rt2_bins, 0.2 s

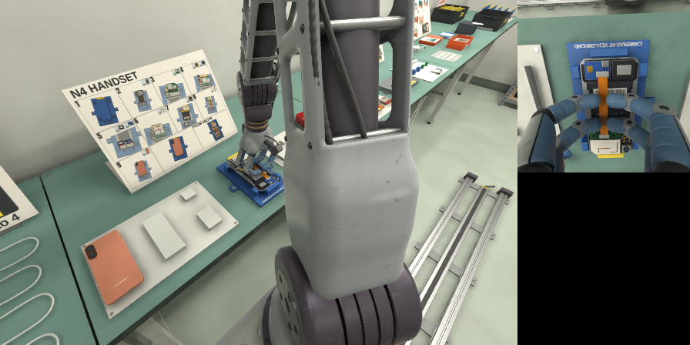R 662 -199 39, 0 0 -100, 1 100 0, 6, tips 18 -11 131, 18 11 131, -18 11 131, -18 -11 131. Camera 288 135 519, 53 -48 -70, -67 -74 0

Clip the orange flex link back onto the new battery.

0 128 128 128 128 128 128 255 128 129 128 128 125 128 128 125 128 128 130 128
